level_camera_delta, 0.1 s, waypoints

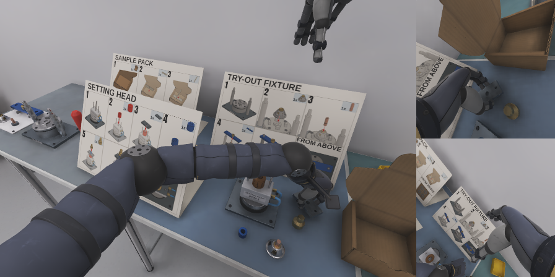R 205 120 439, 0 100 0, 6 0 100, 96, tips 15 -12 123, 21 106 124, 4 106 125, -13 107 122, -28 104 102. L 284 505 324, 0 100 0, -94 -1 -35, 33, tips 15 -23 124, 23 -71 125, 6 -71 125, -10 -42 56, -22 -41 51. Base. Camera 531, 0 64 77, 100 0 0

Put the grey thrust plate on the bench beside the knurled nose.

R499500500 L500512499500500500486t500484496i499509498m501507498r501501500l500499500 B500500500
